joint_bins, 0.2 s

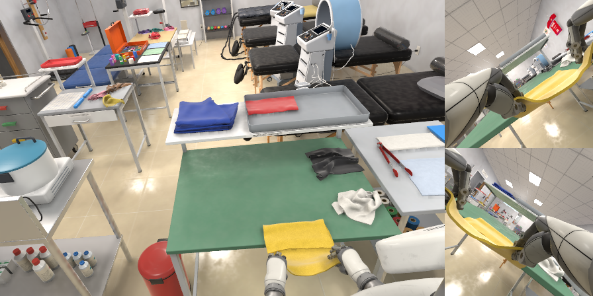R joints 17 36 -76 118 -56 -68 90, 481 -44 54, 66 15 -74, 72 16 67, 0, tips 17 40 134, 26 53 136, 10 57 137, -11 52 131. L joints -3 43 -52 121 -59 -44 89, 481 152 57, 66 -15 -74, -72 16 -68, 0, tips 17 -41 135, 25 -54 136, 10 -55 137, -11 -52 131. Torso joints 703. Base. Camera -134 304 1028, 82 1 -57, -6 -99 -10

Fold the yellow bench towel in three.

136 126 135 143 163 117 103 0 128 128 128 128 128 128 128 128 128 128 128 128 145 131 122 146 176 103 96 0 128 128 128 128 128 128 128 128 128 128 128 128 128 128 128 128
